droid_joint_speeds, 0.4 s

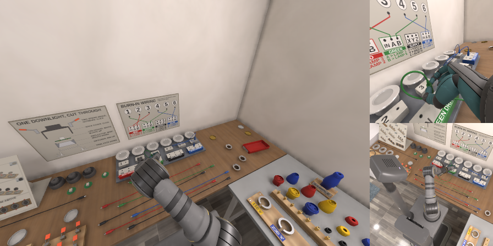R joints -37 53 -20 100 63 -38 48, 633 90 86, 80 26 -54, 34 -94 6, 2, tips 14 27 91, 16 46 92, 5 37 53. Torso joints 566. Base. Camera 20 123 756, 75 -34 -57, -42 -91 0

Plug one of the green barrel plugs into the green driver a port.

[0.00, 0.02, 0.01, -0.01, 0.00, 0.00, 0.00, 1.00, -0.002, -0.020, 0.012, -0.002, 0.015, 0.015, 0.000, 0.002, -0.002, 0.000, 0.000, 0.000, 0.000]
